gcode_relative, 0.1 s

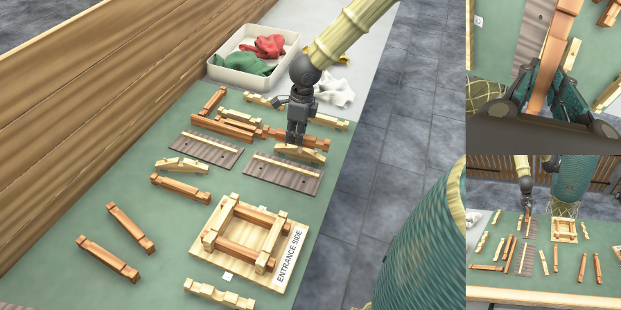R 562 -272 155, 0 -1 -100, 27 -96 1, 23. Base. Camera 231 499 880, 42 -57 -70, -81 -59 -1

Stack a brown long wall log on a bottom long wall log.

G91 G1 X-2.4 Y23.2 Z0.8 A0.0 B0.0 C0.0 S0.4
